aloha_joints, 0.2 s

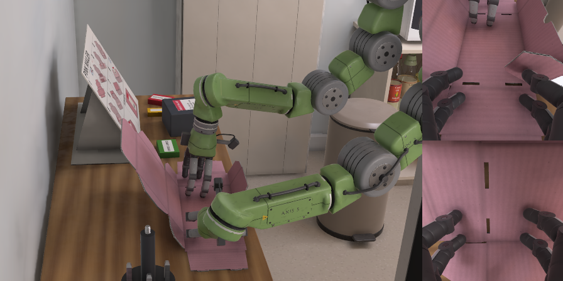R joints -12 -1 40 65 38 -116 -38, 543 -102 20, 15 1 -99, 1 100 1, 76, tips 18 -45 147, 18 46 147, -18 45 146, -18 -45 146. L joints 15 8 34 45 95 -126 32, 523 118 34, -3 -79 -61, -100 3 0, 74, tips 18 44 147, 18 -46 147, -18 -45 147, -18 45 146. Torso joints 702. Base. Camera 726 1344 866, -14 -88 -45, -99 14 3
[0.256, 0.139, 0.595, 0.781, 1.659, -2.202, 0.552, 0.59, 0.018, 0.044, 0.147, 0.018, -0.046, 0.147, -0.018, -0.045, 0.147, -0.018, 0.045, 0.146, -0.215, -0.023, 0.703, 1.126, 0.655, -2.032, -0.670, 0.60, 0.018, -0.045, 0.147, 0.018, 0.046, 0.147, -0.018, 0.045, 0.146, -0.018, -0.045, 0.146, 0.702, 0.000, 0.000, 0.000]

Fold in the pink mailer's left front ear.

[0.336, 0.253, 0.544, 0.679, 1.671, -2.263, 0.507, 0.59, 0.018, 0.045, 0.147, 0.018, -0.045, 0.147, -0.018, -0.045, 0.146, -0.018, 0.045, 0.146, -0.219, -0.025, 0.676, 1.128, 0.622, -1.990, -0.693, 0.48, 0.018, -0.041, 0.147, 0.018, 0.036, 0.148, -0.018, 0.046, 0.147, -0.018, -0.046, 0.147, 0.701, 0.000, 0.000, 0.000]
